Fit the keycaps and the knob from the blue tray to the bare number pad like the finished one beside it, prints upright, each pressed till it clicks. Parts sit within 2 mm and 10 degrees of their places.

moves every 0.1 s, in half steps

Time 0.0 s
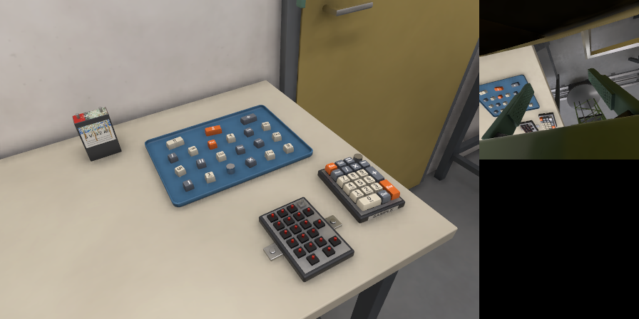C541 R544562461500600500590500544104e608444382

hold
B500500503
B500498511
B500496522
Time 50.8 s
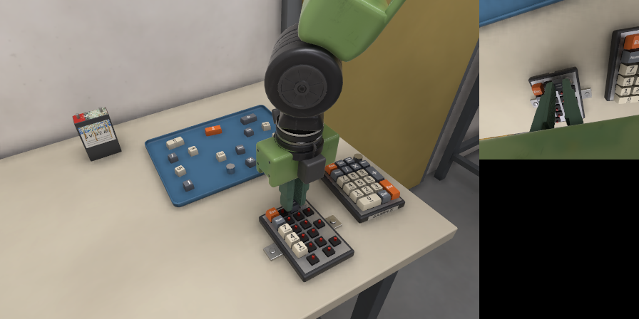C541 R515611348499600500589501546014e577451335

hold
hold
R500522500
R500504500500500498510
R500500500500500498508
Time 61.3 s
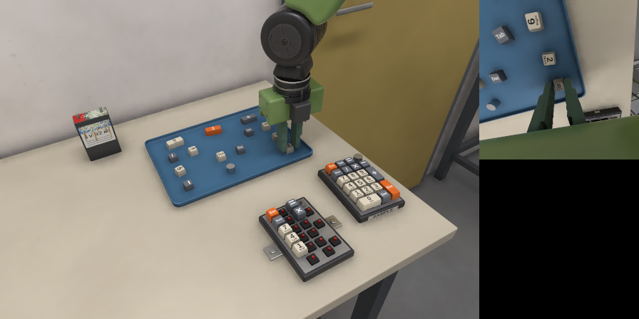C541 R519615391500600500593500537016e578457361

hold
hold
hold
R500498500
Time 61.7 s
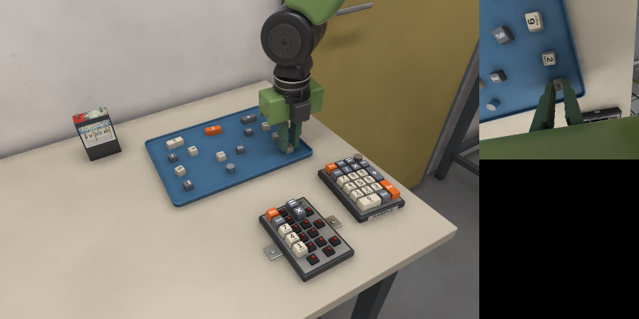C541 R519615391500600500593500537015e578457361

R500490500
R500482498
R501474486
R500468467500498500500
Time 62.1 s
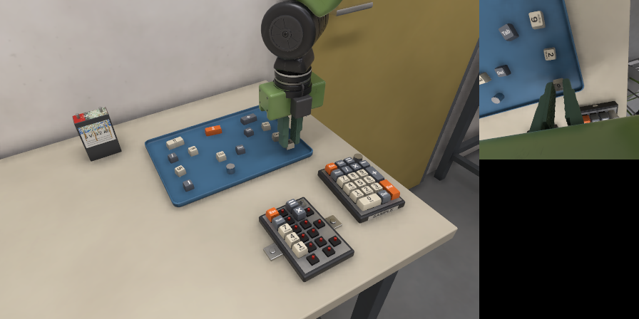C541 R519611389500600500593500537015e580455359

R502464441500496500500
R502468421498496500500
R500480408498496500500
R500494406500496500500
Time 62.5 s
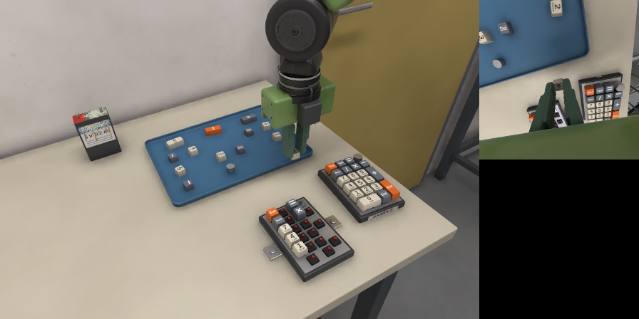C541 R519605371500600500592500540015e583450349

R501500404500496500500
R503500405498496500500
R503500405498494500500
R500504408
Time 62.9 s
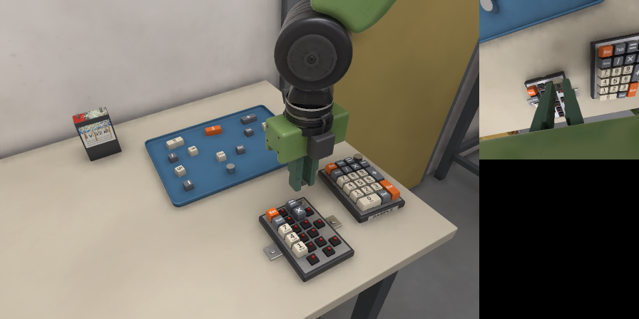C541 R519606351500600500590500543015e583448337

R501508423500496500500
R501508443
R501508465
R501506484
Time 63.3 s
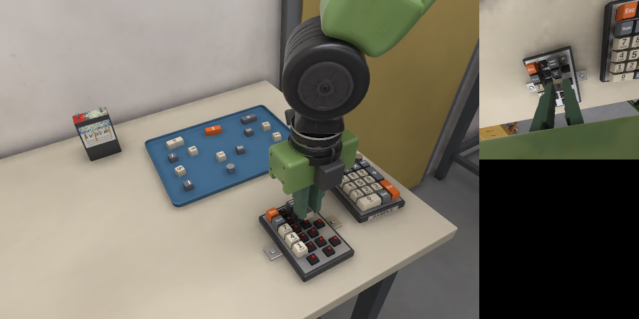C541 R519607340500600500590500545015e582447329

R499504494
hold
hold
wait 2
R502508500
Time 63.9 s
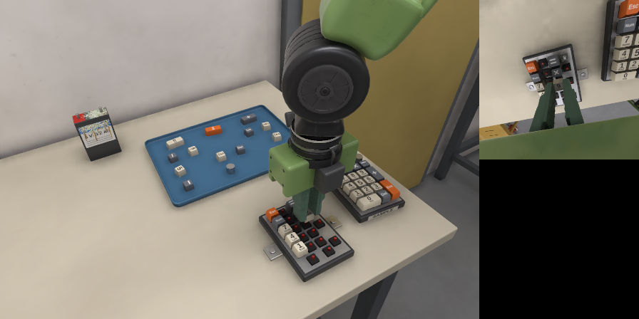C541 R519608340500600500590500545015e582448329

R502516500
R500518500
R500514500
R500514500
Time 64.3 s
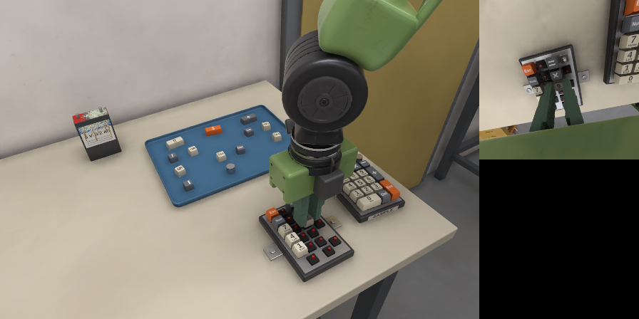C541 R519611340500600500590500545015e579449330

R500516500
R500520500
R500526500
hold
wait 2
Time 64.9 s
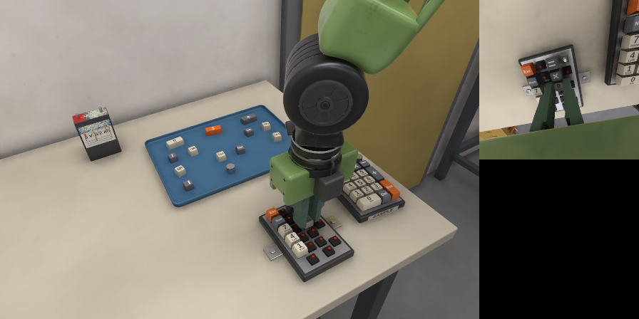C541 R519611340499600500590500545015e579449330

R500514500
R500502500500500500510
R500500500500500500507
hold
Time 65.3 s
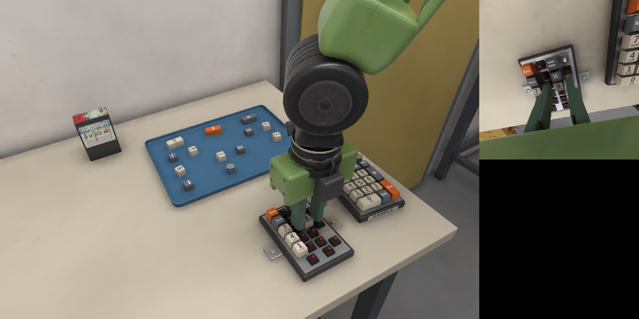C541 R519612339500600500590500545022e579450330

hold
R500496500
R500490500
R500482502500498500504
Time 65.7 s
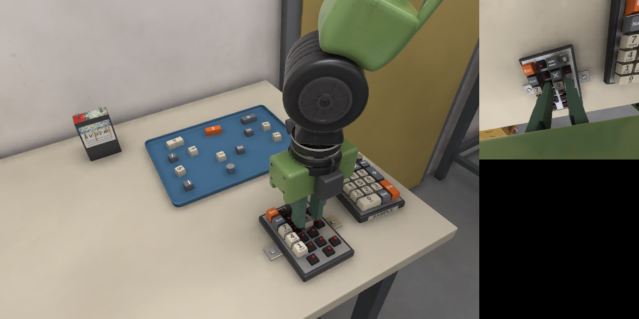C541 R519611340500600500590500545022e580449329

R497480516500492500500
R495484534500482500500
R493492558500468500500
R488498579500458500500
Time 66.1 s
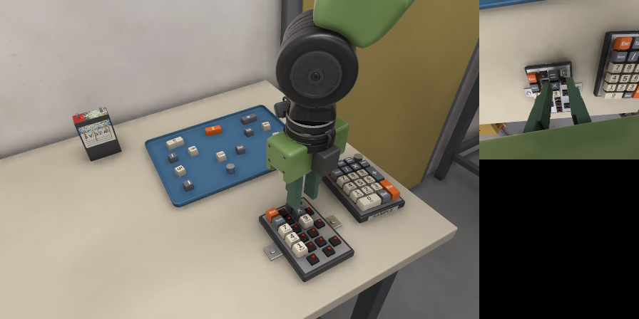C541 R518607349500600500580500560026e582448333

R486502591500452500500
R485502595500448500500
R485500595500446500500
R485500597500448500500
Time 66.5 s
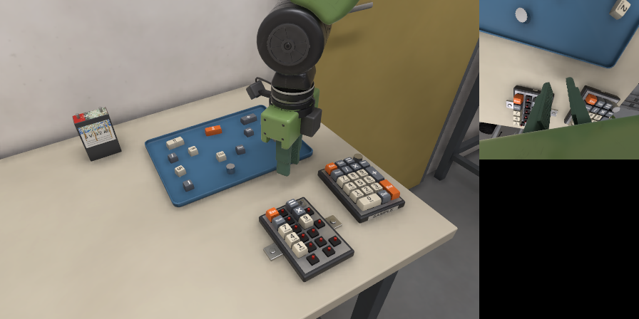C541 R515607369500600499551501586026e580451345

R485500595502448500500
R485500595502448500500
R487502595502448500500
R487502597502448500500
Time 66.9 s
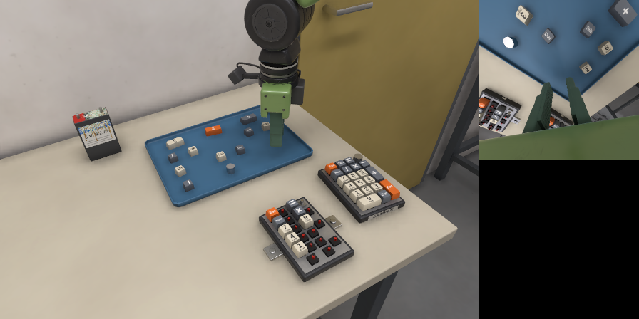C541 R512607390500600500515500599026e579455357

R485504595500446500500
R486508591500448500500
R489516577502458500500
R491518555502470500500
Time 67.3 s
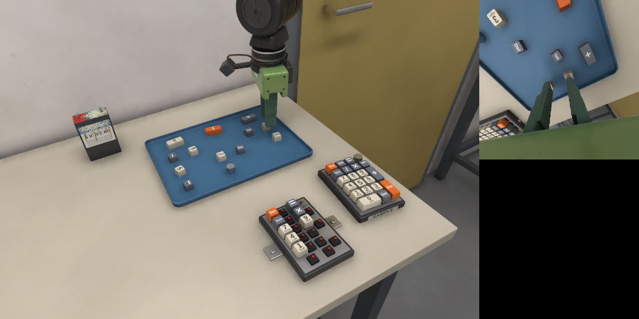C541 R509609408500600500480500598026e577460368

R493518533502482500500
R496514518500490500500
R499506506
hold
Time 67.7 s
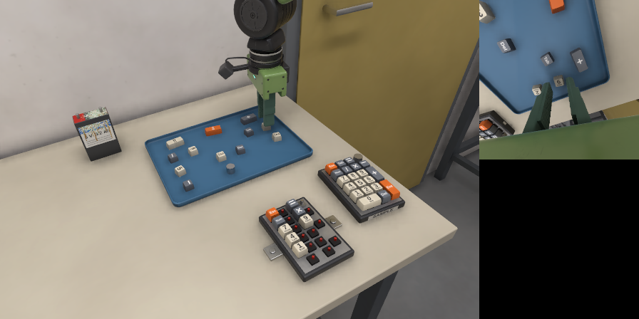C541 R509612412500600499474501596026e575463372

hold
hold
hold
R500512500
R500522500
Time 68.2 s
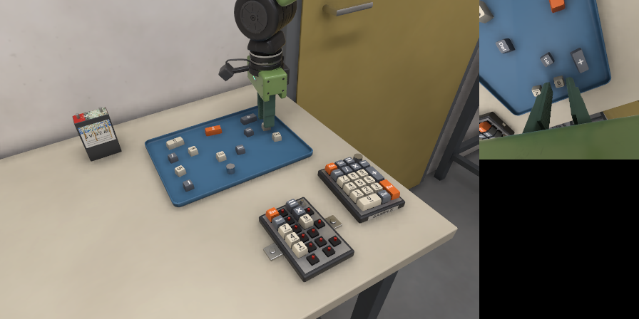C541 R509613412500600500474500597026e575463372

R500520500500498500500
R500506500500498500474
hold
hold
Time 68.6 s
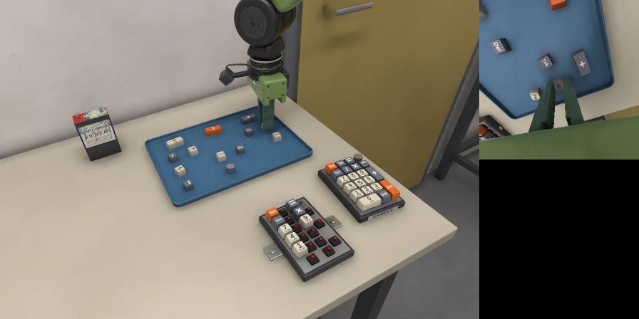C541 R509615412500600500473500596015e574465373

hold
hold
hold
hold
R500492500
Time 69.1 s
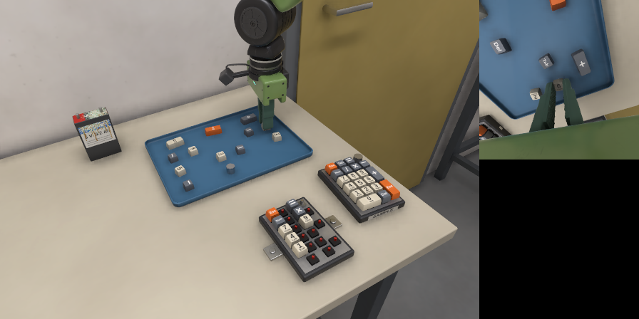C541 R508615412500600500473500596014e574465373

R500482498500502500500
R503472484500510500500
R507468465500518500500
R511464437500530500500
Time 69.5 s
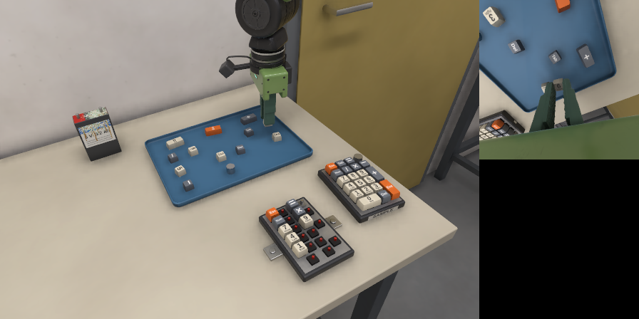C541 R509609406500600500483500598014e576461369

R515468417500542500500
R517482404500550500500
R518494400500552500500
R518498398498552500500
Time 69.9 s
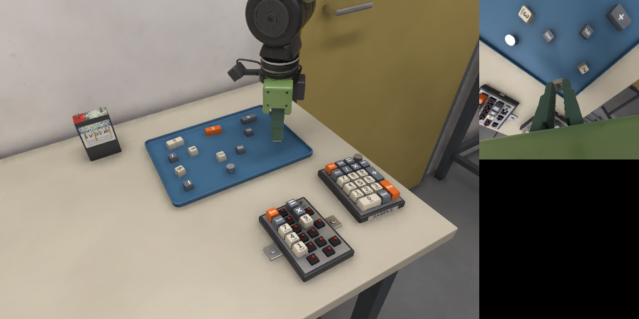C541 R513606385499600501520500598014e580454357

R518500400498552500500
R516500399498552500500
R516500397500554500500
R518500400500554500500
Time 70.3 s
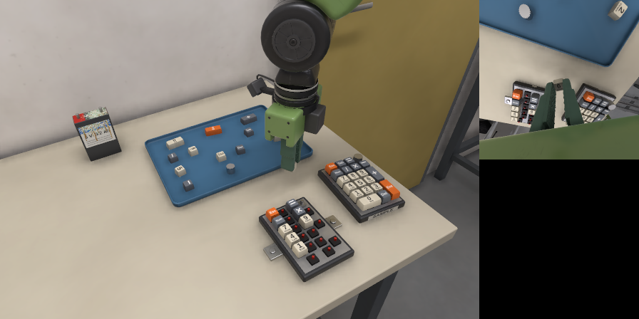C541 R517606363499600501556500583014e582450344

R518500400498552500500
R518500400498552500500
R516504401498550500500
R512508419498542500500
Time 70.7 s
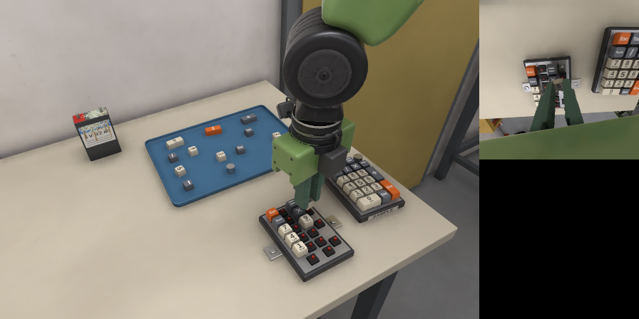C541 R520606342500600500583500556014e584447332

R510508441498532500500
R507506465500520500500
R504506482500510500500
R501504494
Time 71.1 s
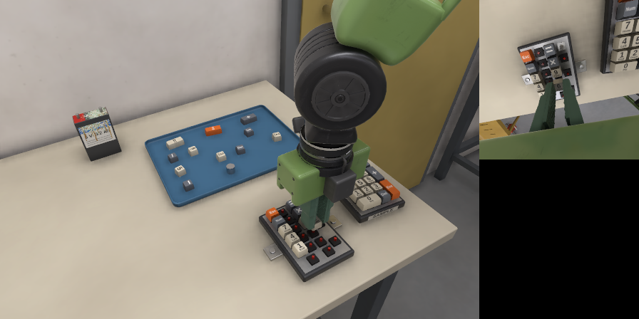C541 R521608335500600500589500545014e583447327

hold
hold
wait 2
R500508500
R500514500
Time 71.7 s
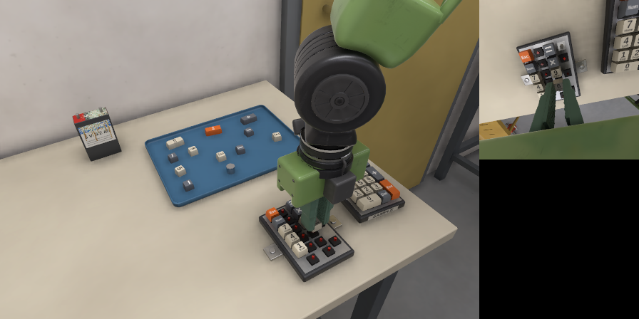C541 R521609335500600500589500545014e582447327

R500518500
R500516500
R500516500
R500516500
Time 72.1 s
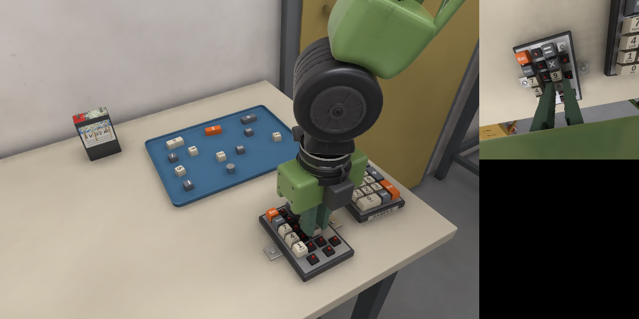C541 R521611335500600500589500545014e580448327

R500522500
R500526500
hold
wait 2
R500514500
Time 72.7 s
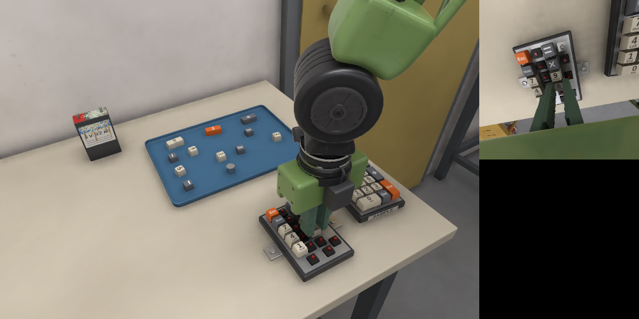C541 R521611335500600500589500545014e580449327

R500502500500500500510
R500500500500500500507
hold
hold
